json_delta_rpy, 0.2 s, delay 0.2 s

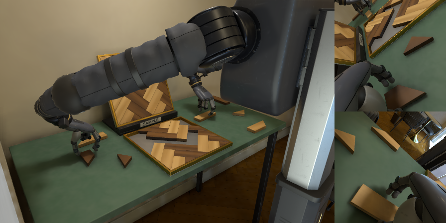R 476 -295 838, 0 0 -100, -100 -1 0, 51, tips 15 14 124, 24 79 125, 7 80 126, -10 40 66, -22 39 60. L 538 338 838, 0 0 -100, 8 100 0, 50, tips 15 -14 124, 24 -79 125, 7 -80 125, -10 -40 66, -21 -39 60. Base. Camera -254 657 1339, 67 -63 -39, -68 -73 1

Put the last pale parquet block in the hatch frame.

{"right": {"position": {"x": 0.1, "y": -0.1, "z": -6.5}, "grip": 0.26, "thumb": {"thumb_x": 0.0, "thumb_y": 1.0, "thumb_z": 0.1}, "index": {"index_x": -0.5, "index_y": -0.8, "index_z": 0.1}, "middle": {"middle_x": 0.0, "middle_y": -0.8, "middle_z": -0.4}}}
